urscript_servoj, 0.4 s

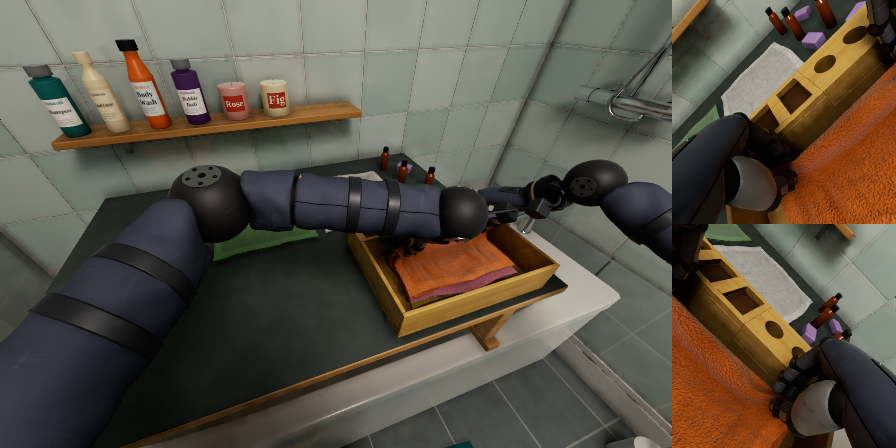R joints 72 69 -65 97 90 -54 -8, 584 -325 71, 11 7 -99, 83 54 13, 4, tips 16 40 123, 21 59 126, 4 59 125, -13 56 122, -27 58 109. L joints 97 -9 -94 83 58 -95 102, 514 -151 67, 5 2 -100, -98 -17 -6, 1, tips 17 -44 122, 22 -62 126, 4 -59 125, -13 -54 121, -28 -56 109. Torso joints 540. Base. Head 0 40. Camera 135 0 461, 76 0 -64, 0 -100 0
servoj([1.2571, 1.2054, -1.1398, 1.6985, 1.5765, -0.9510, -0.1398]) # right
rq_move(245) # right
set_thumb([0.016, 0.040, 0.123]) # right
set_index([0.021, 0.059, 0.126]) # right
set_middle([0.004, 0.059, 0.125]) # right
set_ring([-0.013, 0.056, 0.122]) # right
set_little([-0.027, 0.058, 0.109]) # right
servoj([1.6918, -0.1648, -1.6458, 1.4535, 1.0182, -1.6548, 1.7748]) # left
rq_move(252) # left
set_thumb([0.017, -0.044, 0.122]) # left
set_index([0.022, -0.062, 0.126]) # left
set_middle([0.004, -0.059, 0.125]) # left
set_ring([-0.013, -0.054, 0.121]) # left
set_little([-0.028, -0.056, 0.109]) # left
set_torso([0.540])
set_base([0.000, 0.000, 0.0000])
set_head([-0.0007, 0.7006])

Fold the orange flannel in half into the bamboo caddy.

servoj([1.2564, 1.2151, -1.1374, 1.7106, 1.5787, -0.9536, -0.1360]) # right
rq_move(203) # right
set_thumb([0.015, 0.029, 0.125]) # right
set_index([0.021, 0.063, 0.125]) # right
set_middle([0.004, 0.064, 0.125]) # right
set_ring([-0.013, 0.064, 0.122]) # right
set_little([-0.027, 0.066, 0.109]) # right
servoj([1.6909, -0.1599, -1.6415, 1.4542, 1.0166, -1.6497, 1.7744]) # left
rq_move(192) # left
set_thumb([0.015, -0.027, 0.124]) # left
set_index([0.021, -0.066, 0.125]) # left
set_middle([0.004, -0.066, 0.125]) # left
set_ring([-0.013, -0.065, 0.122]) # left
set_little([-0.028, -0.067, 0.109]) # left
set_head([0.0010, 0.7030])
